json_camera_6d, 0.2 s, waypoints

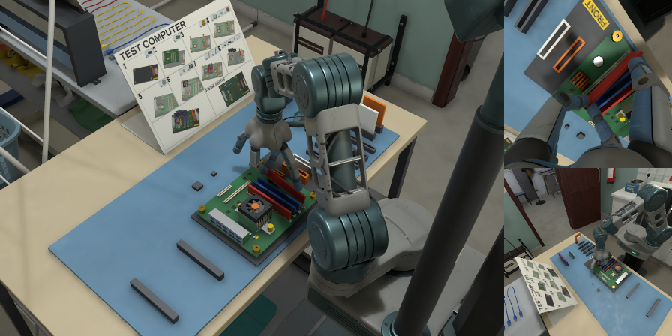R 36 -3 1361, -2 72 69, -66 51 -55, 0, tips 0 -9 156, 98 0 155, 0 9 157, -98 0 155. Base. Camera 1070, 1 -70 -72
{"arm": {"position": [0.036, -0.003, 1.361], "rotation": [0.755, 0.464, -0.463, -0.655, 0.514, -0.554], "gripper": 0.000, "thumb": [0.000, -0.009, 0.156], "index": [0.098, 0.000, 0.155], "middle": [0.000, 0.009, 0.157], "ring": [-0.098, 0.000, 0.155]}, "base": [0.000, 0.000, 0.000]}

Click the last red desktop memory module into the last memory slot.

{"arm": {"position": [0.036, 0.000, 1.367], "rotation": [0.756, 0.463, -0.463, -0.654, 0.505, -0.563], "gripper": 0.000, "thumb": [0.000, 0.017, 0.137], "index": [0.098, 0.000, 0.155], "middle": [0.000, -0.031, 0.122], "ring": [-0.097, 0.000, 0.155]}, "base": [0.000, 0.000, 0.001]}
